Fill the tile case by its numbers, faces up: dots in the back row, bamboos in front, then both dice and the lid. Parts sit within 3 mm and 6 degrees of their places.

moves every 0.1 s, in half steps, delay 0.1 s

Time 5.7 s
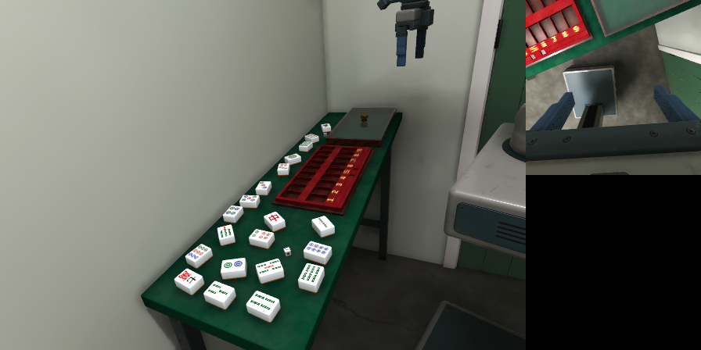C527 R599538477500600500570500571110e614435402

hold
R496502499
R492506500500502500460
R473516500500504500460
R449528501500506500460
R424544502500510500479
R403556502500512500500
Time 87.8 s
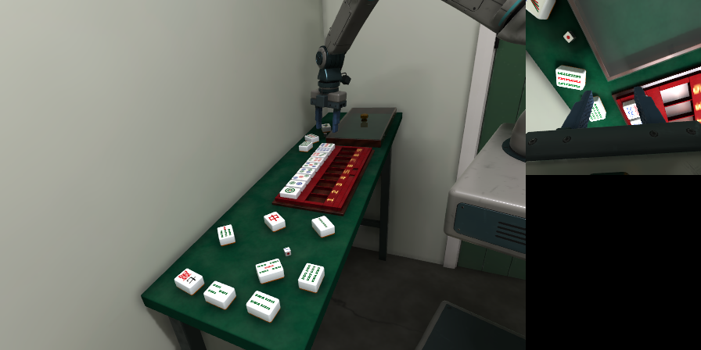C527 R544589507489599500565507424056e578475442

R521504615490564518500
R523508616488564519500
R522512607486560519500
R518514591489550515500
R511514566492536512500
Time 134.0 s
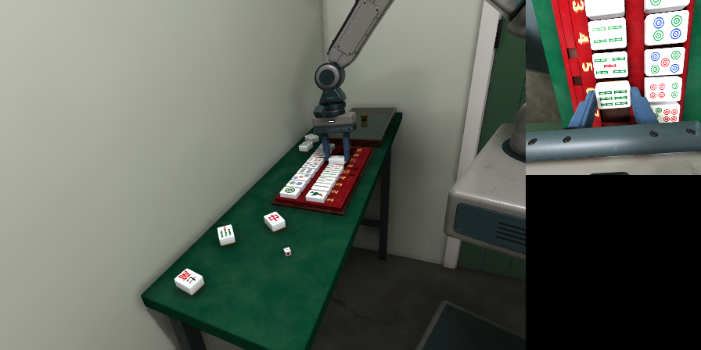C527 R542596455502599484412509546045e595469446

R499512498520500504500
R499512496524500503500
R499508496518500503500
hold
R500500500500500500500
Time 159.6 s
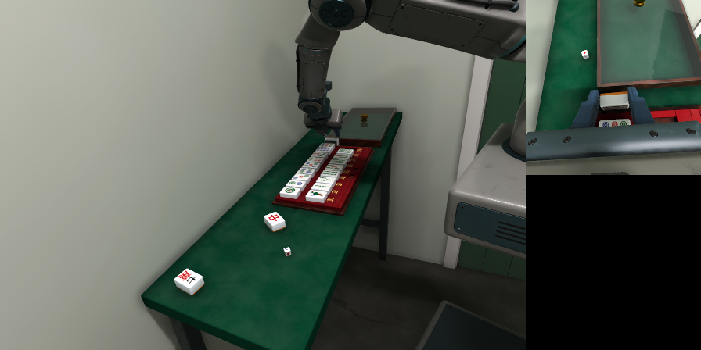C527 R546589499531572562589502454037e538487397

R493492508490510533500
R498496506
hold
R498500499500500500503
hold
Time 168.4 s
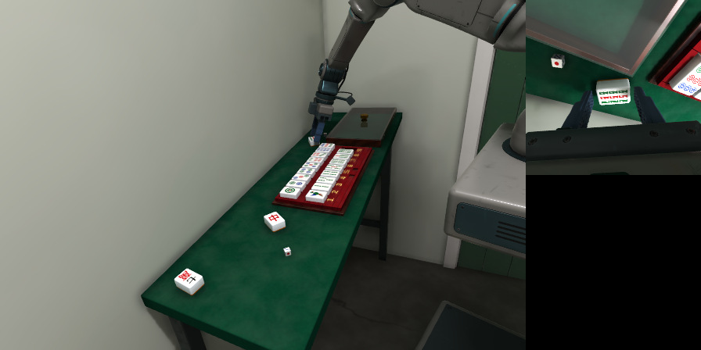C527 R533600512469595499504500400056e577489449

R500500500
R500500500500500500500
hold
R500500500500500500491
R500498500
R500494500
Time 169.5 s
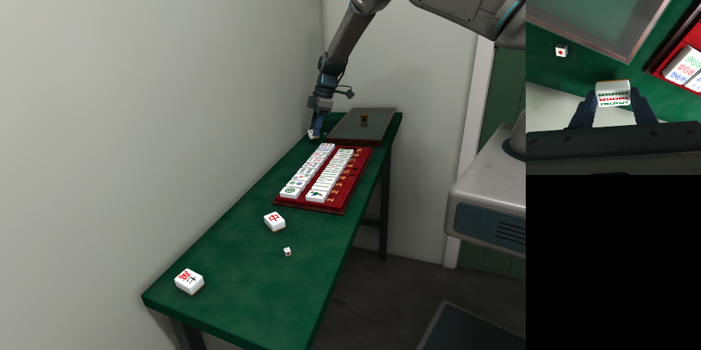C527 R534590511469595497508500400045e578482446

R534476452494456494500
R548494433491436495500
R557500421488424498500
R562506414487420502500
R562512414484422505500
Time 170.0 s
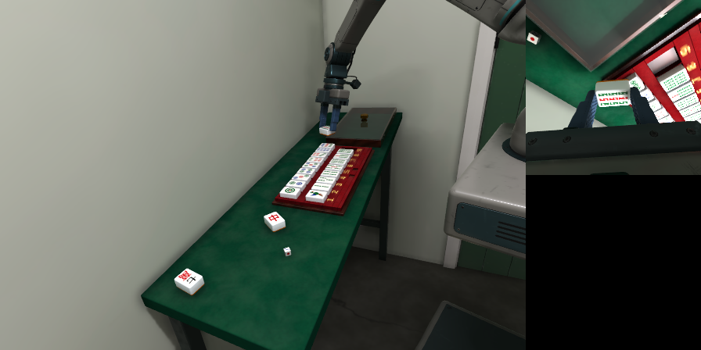C527 R546588494479595476560493421045e585475446

R552516424483432507500
R543518440485446508500
R529516461489464507500
R514510481494482505500
R504504493
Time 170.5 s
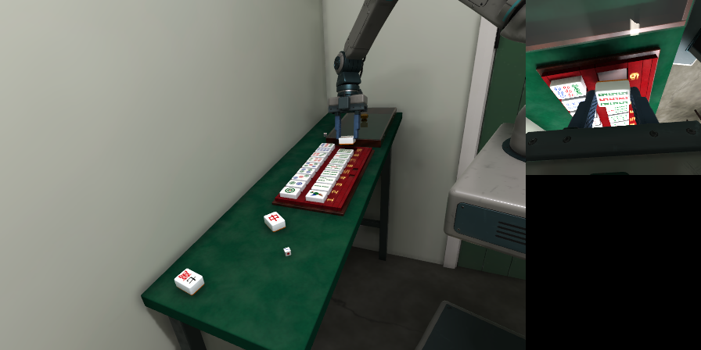C527 R556591480487590459588491453045e590475448

hold
R500500500500500500500
hold
R500502500
R500508500
R501516498
R500518500
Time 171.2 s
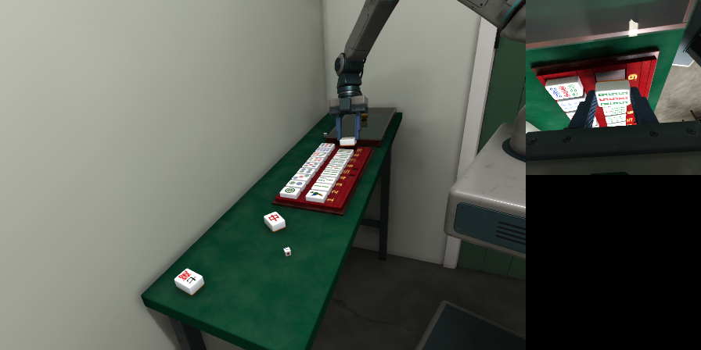C527 R556593480487590459588491454045e590476449

R500514500
R499508504
R499506504
R499508502504500501500
R500510500510500501500
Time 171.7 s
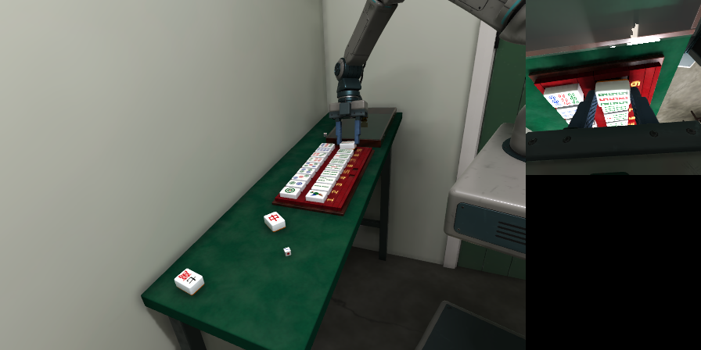C527 R556596480487590458588491454045e589478450

R501512496518500503500
R501512496524500503500
R501508496518500503500
hold
hold
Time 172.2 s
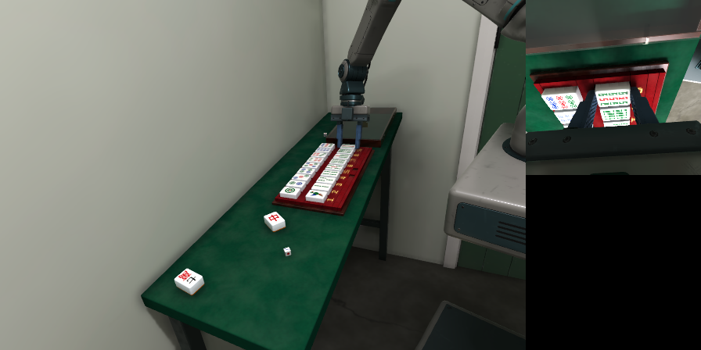C527 R556598480485595473588500453045e590473447

hold
R500500500500500500510
R500500500500500500508
hold
R500500500
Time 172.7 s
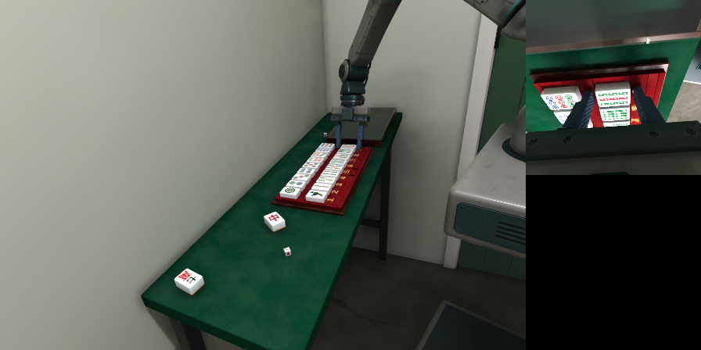C527 R556598480485595472588500453053e590473447

R500494500
R500482500
R501466502
R499456510502498499500
R495460530507496498469
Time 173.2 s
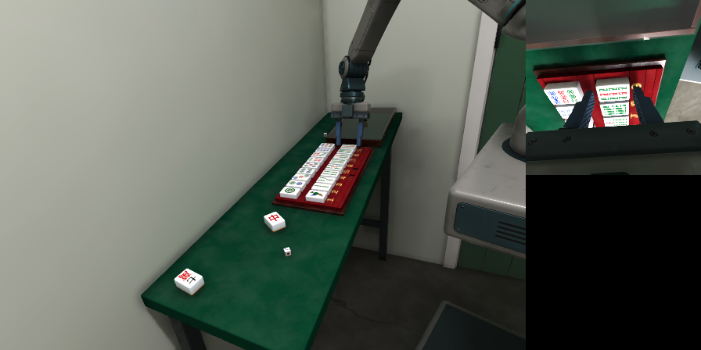C527 R556595480485595472588500453053e590471445

R486476559511492497500
R481492588514486496500
R476502614519482493500
R474508628523480492500
R472514632524480491500
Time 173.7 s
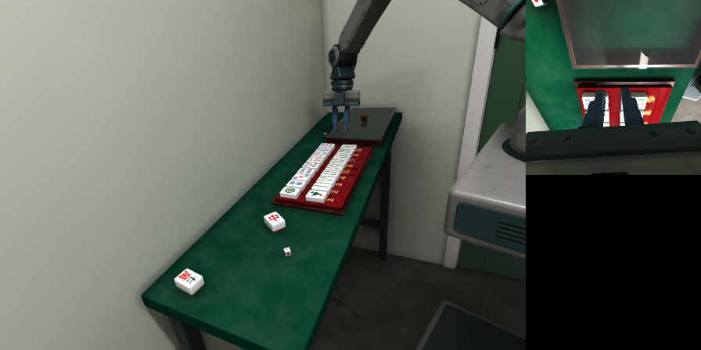C527 R551590501491598483593502464022e585479448

R475520622521480492500
R479524604519484493500
R487520576514488494500
R491516543509492497500
R496510520
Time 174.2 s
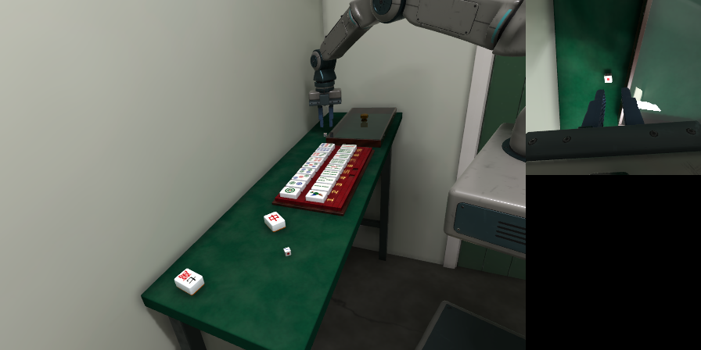C527 R546594528500600498598500478022e580500455

hold
hold
hold
R500516500500502500500
R498532501500504500500
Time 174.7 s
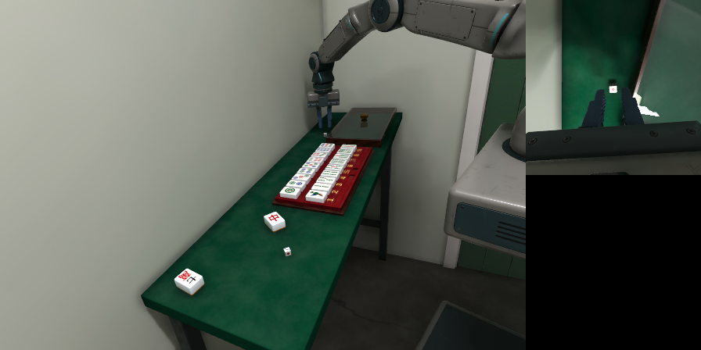C527 R546596529499600499598500479022e580502456

R498536501
R500528500
R501518498
R500508500500500500487
hold
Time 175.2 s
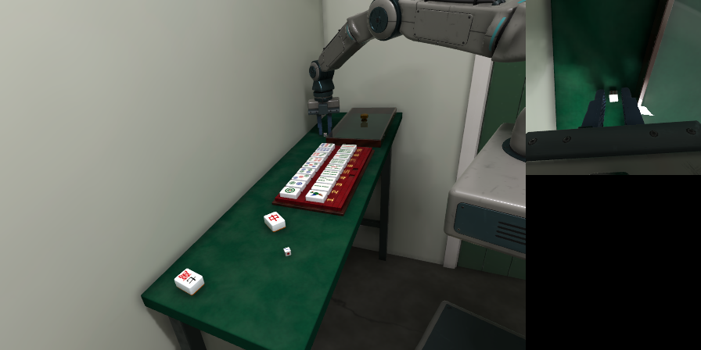C527 R546603529500600499597500477017e579506457

R500500500500500500497
hold
R500500500500500500496
R500498500500500500504
R500494500
R500482500
R501470498
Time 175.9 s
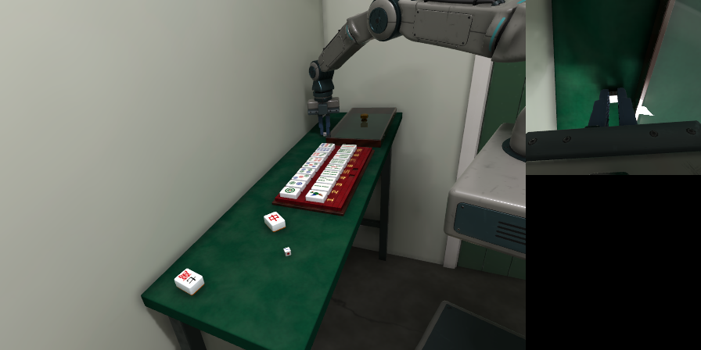C527 R546601529500600499597500477011e579505456

R502448492
R501436482
R501440454496504499500
R502456425495506496500
R502476396493508496500
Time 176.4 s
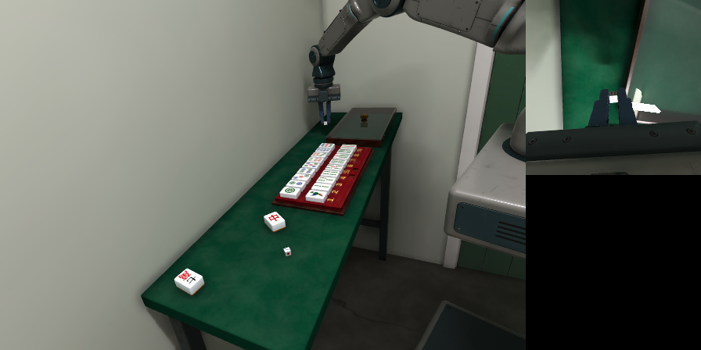C527 R546588520500600498597499475011e579488450

R502490375490510497500
R503500365489512496500
R502500365489510496500
R502500365489510495500
R502500365489510495500e499448449
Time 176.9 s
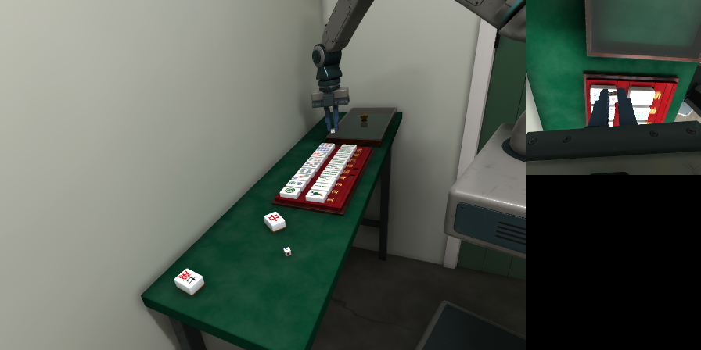C527 R547587490503600491594494467011e577471438

R503506365489512495500
R503510365489510495500
R502518365489510495500
R502524371489510495500
R503526388491510495500
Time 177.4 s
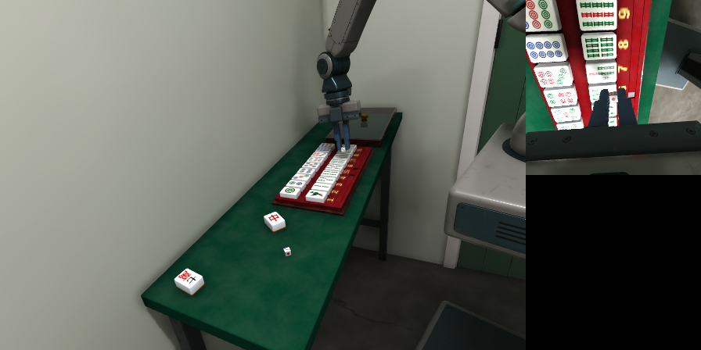C527 R547590450506598480590486458011e574459423

R503524409492508498500
R501518442494504498500
R501512471
R499506489
hold
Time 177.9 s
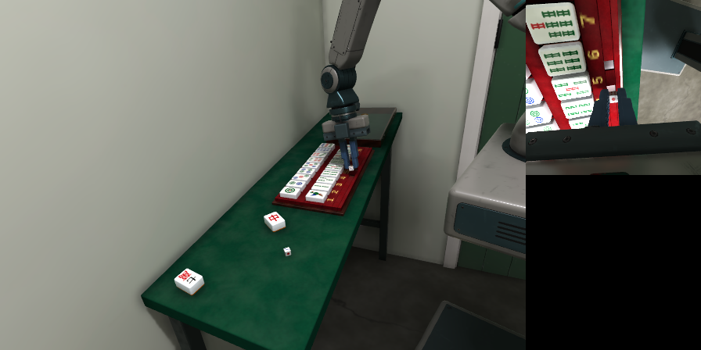C527 R548594436507597476588482456011e572459420

hold
hold
R500510500
R500518500
R500518500
R499510502
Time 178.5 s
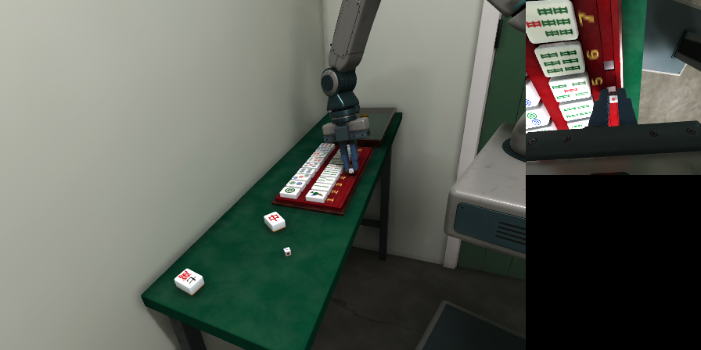C527 R548597436507597476588482456011e571461421

R499506502
R499504502504502501500
R502504501513502504500
R500504500525500508500
R501504498531500509500
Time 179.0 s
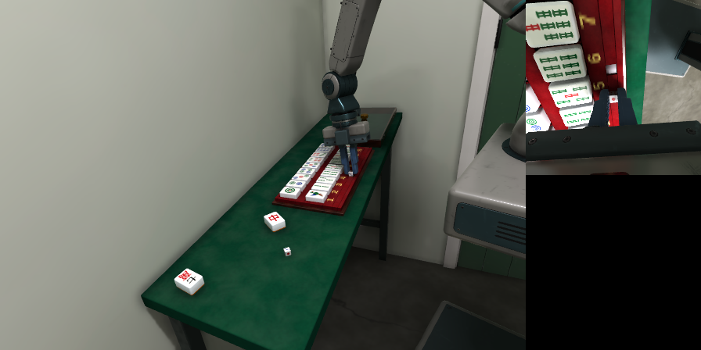C527 R548598437505598483588487454011e570460418

R501504496531500509500
R501502498519500506500
hold
hold
R500500500500500500511
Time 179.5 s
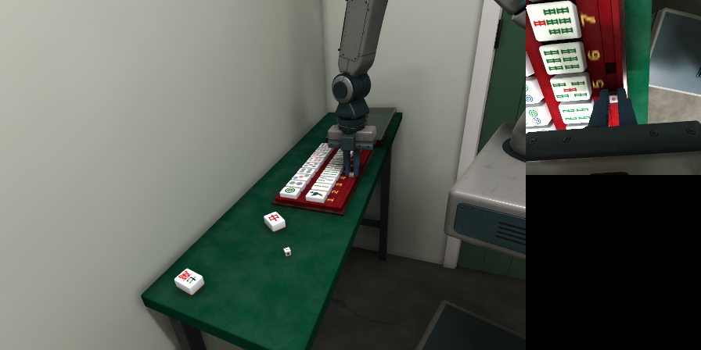C527 R548599436500600500588500453011e568457413

hold
hold
hold
R500498500
R500488500
R501474498
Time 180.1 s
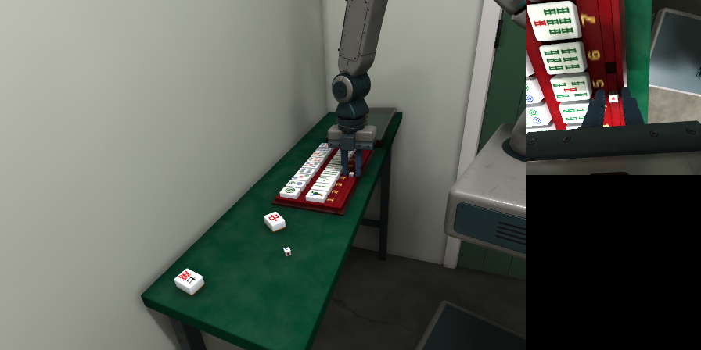C527 R548599436500600500588500453022e568457413

R498460493500498500500
R490454484500494500500
R472466462500488500500
R454482438500480500500
R435494413501472498500
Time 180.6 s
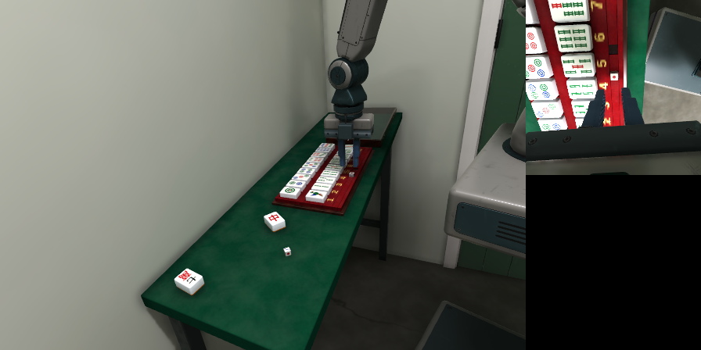C527 R542589429500600500592500461022e571451402

R423498397500466500500
R417500389500464500500
R417502389500464500500
R417504389498464499500
R417504389498462499500
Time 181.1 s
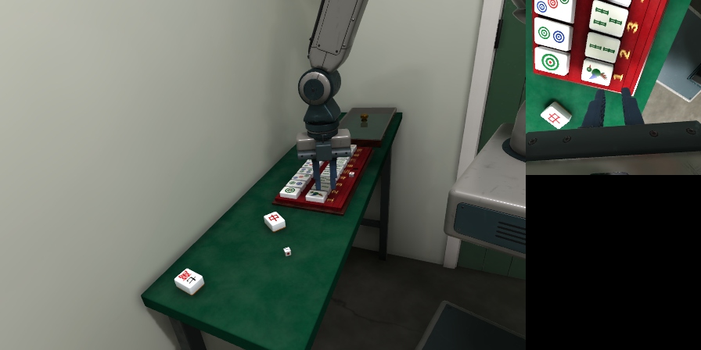C527 R521590400501600500600499492022e561453385

R417510389500464500500
R419516389499464502500
R429520405499470502500
R444520424500476500500
R465516452500484500500
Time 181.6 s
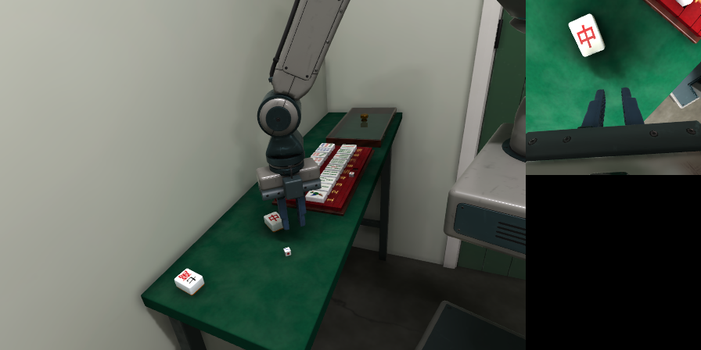C527 R501594374501600500598499522022e551462370

R482510476499492502500
R494504494
hold
hold
R502516501
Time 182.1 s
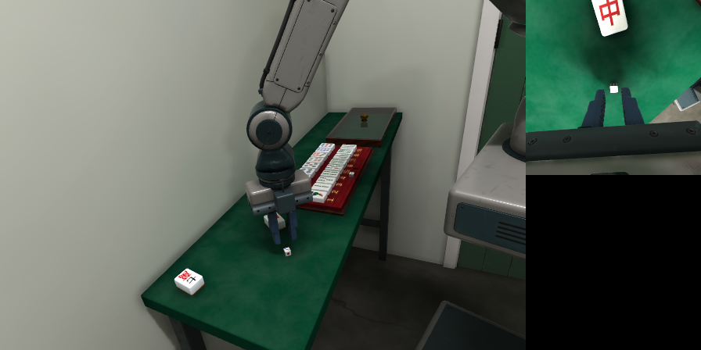C527 R499595370500600500597500525022e550464369

R502530501
R500536500
R498528499
R502518501
R500508500498500499486
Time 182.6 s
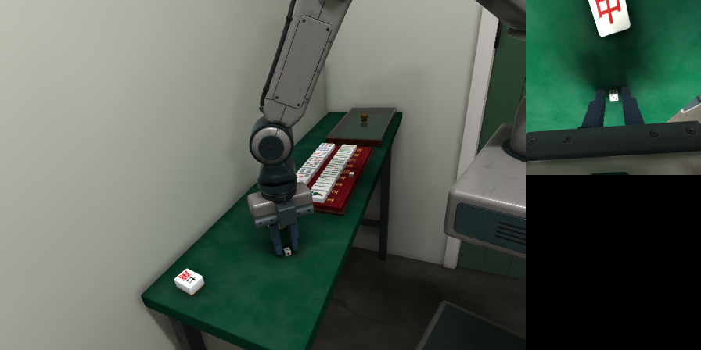C527 R499602370500600500597500525022e546468369

hold
hold
hold
hold
hold
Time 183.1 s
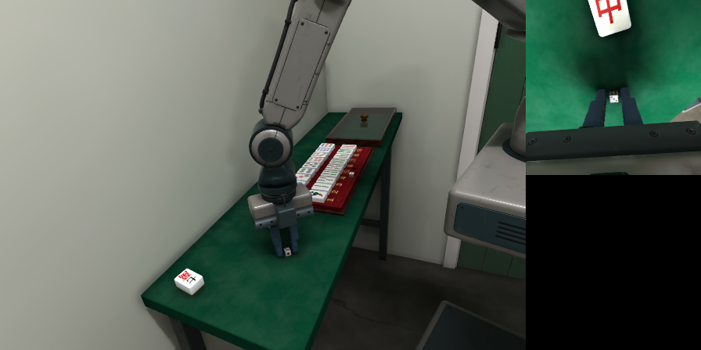C527 R499603370500600499597500525012e546469370

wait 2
R502500501500500500496
R502498501
R500494500
R500484500
R499470502
R505448506500502500500
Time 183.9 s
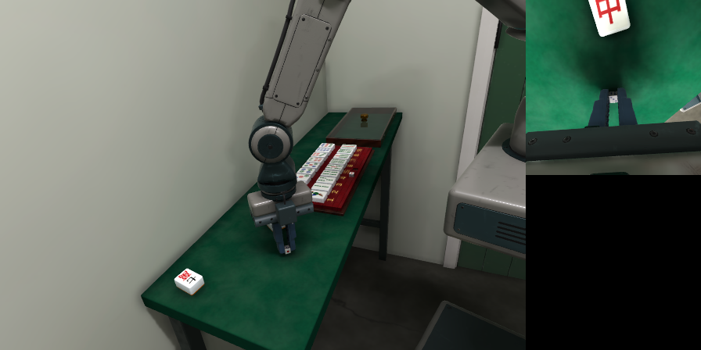C527 R499599371500600499597500525011e548466370

R510434516500506500500
R526440537498512499500e541454531
R544458562495516496500
R560478585491522495500
R572492599491528495500
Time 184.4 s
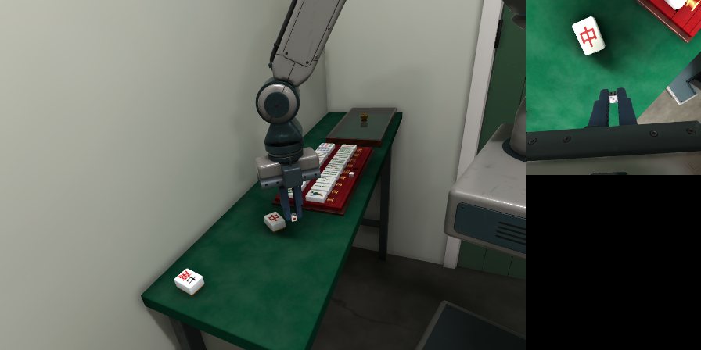C527 R506587380501600497599499516011e556457375

R578500607491530495500
R577500609492530493500
R577500609492532493500
R578502607492532493500
R578504607492530493500
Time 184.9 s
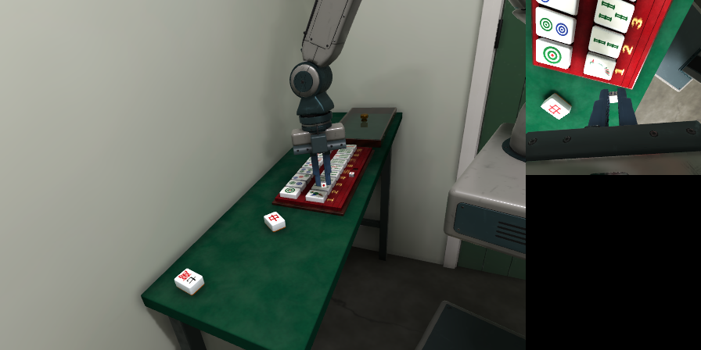C527 R528587411504599487599494485011e567452399

R578510607492530491500
R576518607492530491500
R573522604492528491500
R566524593494524492500
R553524575496520493500
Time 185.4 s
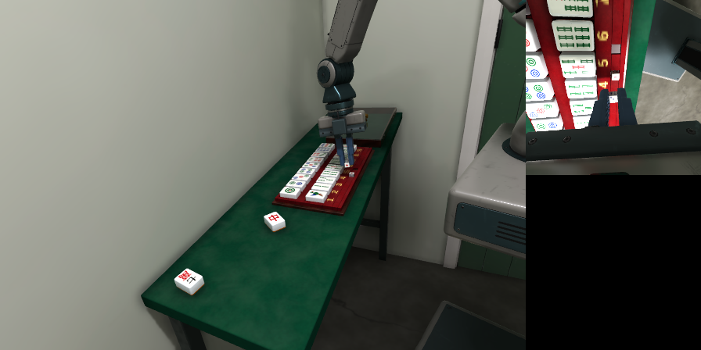C527 R548591439506597478591485461011e572457417

R534520546497514495500
R518514522
R506506508500502500500
hold
hold
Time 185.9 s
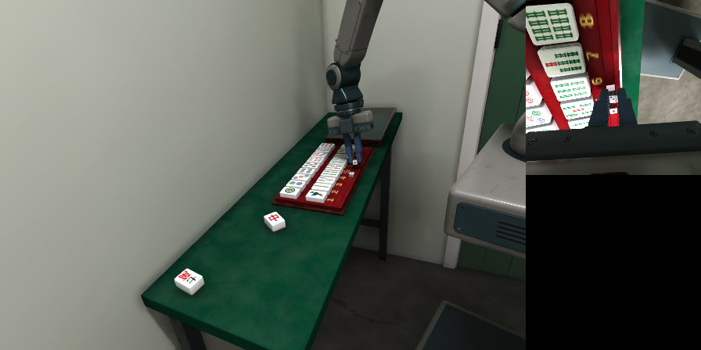C527 R552594445507597476588483455011e573460423

hold
R500510500
R500518500
R500518500
R500512500
R500506500
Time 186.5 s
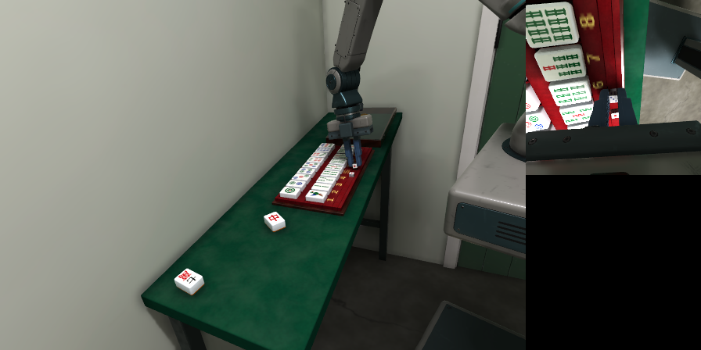C527 R552598445507597476588483455011e571462424

R499502502502500501500
R499502502513500504500
R501504498525500508500
R499506496533500510500
R499504498531500509500
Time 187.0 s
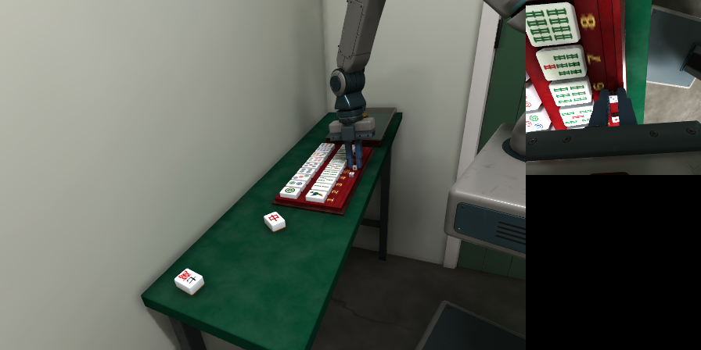C527 R552599445502600491588494453011e571459420

R501502498519500506500
hold
hold
hold
R500500500500500500510
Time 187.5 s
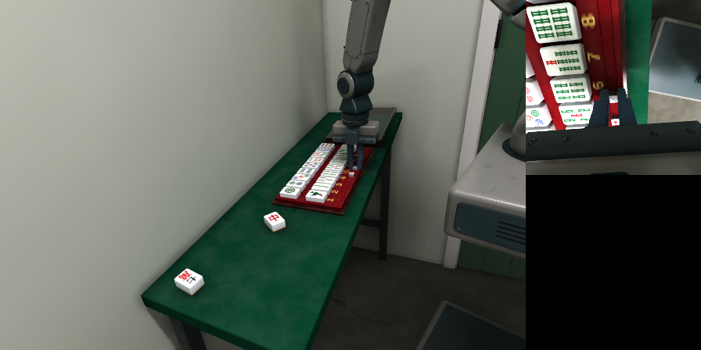C527 R552599445500600500588500453011e571458417

R500500500500500500508
hold
hold
R500490500
R500474500
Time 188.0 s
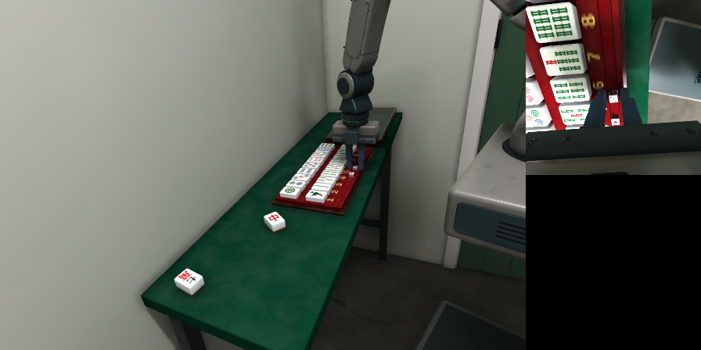C527 R552598445500600500588500453019e571458417

R503454503
R505440510
R512446531500500500523
R520466558
R531486591
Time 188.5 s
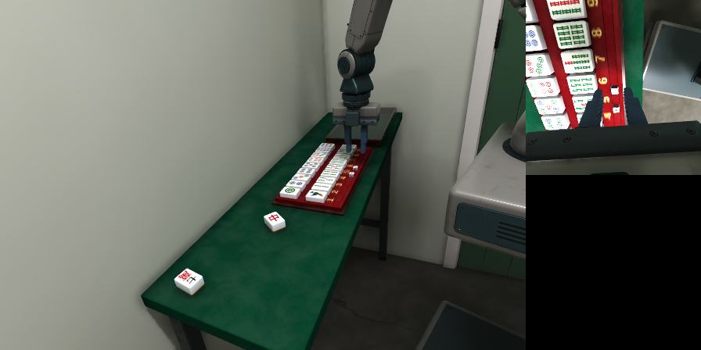C527 R555586451500600500588500453042e578451413

R540498617
R546500629
R547500634
R547500634
R547500634
